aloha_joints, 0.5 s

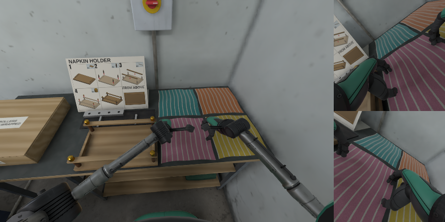R joints 2 35 -16 107 23 -56 28, 471 -231 28, 3 13 -99, 100 0 3, 50, tips 15 14 124, 23 79 125, 6 79 125, -10 40 66, -21 39 60. L joints 28 12 -56 93 -2 -71 61, 469 -42 29, 3 -11 -99, -100 0 -3, 50, tips 15 -14 124, 24 -79 125, 7 -80 125, -10 -40 66, -22 -39 59. Torso joints 336. Base. Head -4 44. Camera 101 -6 593, 69 -5 -73, -7 -100 0
[0.490, 0.210, -0.981, 1.617, -0.034, -1.243, 1.064, 0.52, 0.015, -0.014, 0.124, 0.024, -0.079, 0.125, 0.007, -0.080, 0.125, -0.010, -0.040, 0.066, -0.022, -0.039, 0.059, 0.040, 0.615, -0.286, 1.865, 0.401, -0.981, 0.494, 0.52, 0.015, 0.014, 0.124, 0.023, 0.079, 0.125, 0.006, 0.079, 0.125, -0.010, 0.040, 0.066, -0.021, 0.039, 0.060, 0.336, 0.000, 0.000, 0.000, -0.070, 0.768]

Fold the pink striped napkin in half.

[0.485, 0.207, -0.984, 1.597, -0.042, -1.223, 1.069, 0.52, 0.015, -0.014, 0.124, 0.024, -0.079, 0.125, 0.007, -0.080, 0.125, -0.010, -0.040, 0.065, -0.021, -0.039, 0.058, 0.031, 0.608, -0.292, 1.850, 0.389, -0.960, 0.494, 0.52, 0.015, 0.014, 0.124, 0.023, 0.079, 0.125, 0.006, 0.080, 0.125, -0.010, 0.040, 0.066, -0.022, 0.039, 0.060, 0.336, 0.000, 0.000, 0.000, -0.069, 0.768]
